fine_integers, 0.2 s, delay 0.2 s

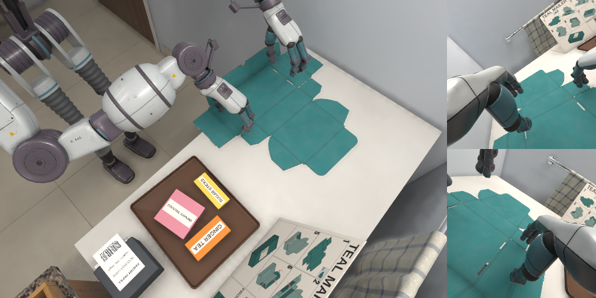R 660 151 47, 4 9 -99, 100 -7 3, 85, tips 21 5 153, 30 111 155, 6 110 154. L 720 343 149, 21 -5 -98, -95 24 -21, 70, tips 21 -13 153, 30 -103 155, 6 -103 154. Base. Camera 915 -289 820, -25 37 -89, 83 55 0
66031,15070,4749,-22578,-21165,-1413,8501,2145,507,15337,2951,11054,15456,579,11041,15432,72000,34272,14936,-18420,23636,-2505,6974,2122,-1303,15295,2963,-10289,15499,594,-10345,15435,0,0,0

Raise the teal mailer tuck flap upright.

61866,9919,3392,-24189,-19044,-2072,8546,2159,475,15335,2948,11079,15455,585,11034,15386,76748,32583,16953,-18593,23868,-2065,6994,2115,-1297,15289,2959,-10309,15499,598,-10363,15439,-3,-1,1
